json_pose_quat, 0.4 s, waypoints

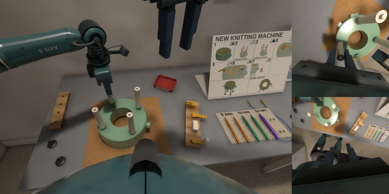R 341 -53 423, -2 -2 -100, 56 -83 1, 38. L 484 142 167, 0 -1 -100, -96 -29 1, 25. Base. Head 0 49. Camera 107 0 552, 66 0 -75, 0 -100 0
{"right": {"position": [0.341, -0.053, 0.423], "rotation": [0.007, 0.957, 0.290, -0.013], "gripper": 0.038}, "left": {"position": [0.484, 0.142, 0.167], "rotation": [0.005, 0.804, -0.595, 0.001], "gripper": 0.025}, "base": [0.000, 0.000, 0.000], "head": [-0.001, 0.854]}

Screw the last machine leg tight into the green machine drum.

{"left": {"position": [0.484, 0.141, 0.167], "rotation": [0.006, 0.793, -0.609, 0.001], "gripper": 0.011}}
